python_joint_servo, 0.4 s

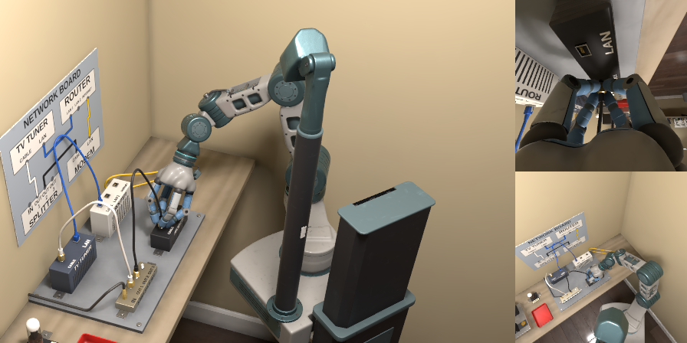R joints 30 -75 9 123 -39 29 -91, 321 300 90, -25 52 -81, -89 21 41, 11, tips 0 -15 157, 17 0 157, 0 15 157, -15 0 156. Torso joints 552. Base. Camera -910 912 1312, 64 -47 -61, -55 -83 7
arm.servo_j([0.520, -1.301, 0.162, 2.141, -0.675, 0.500, -1.591])
arm.gripper.move(0.011)
arm.move_thumb(0.000, -0.015, 0.157)
arm.move_index(0.017, 0.000, 0.157)
arm.move_middle(0.000, 0.015, 0.157)
arm.move_ring(-0.015, 0.000, 0.156)
torso.move(0.552)
base.move(0.000, 0.000, 0.000)

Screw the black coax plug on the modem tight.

arm.servo_j([0.460, -1.896, -0.123, 2.427, 0.175, 0.243, -0.594])
arm.gripper.move(0.000)
arm.move_thumb(0.000, 0.007, 0.144)
arm.move_index(-0.016, 0.000, 0.135)
arm.move_middle(0.000, -0.015, 0.136)
arm.move_ring(0.014, 0.000, 0.136)
base.move(0.000, 0.000, 0.001)
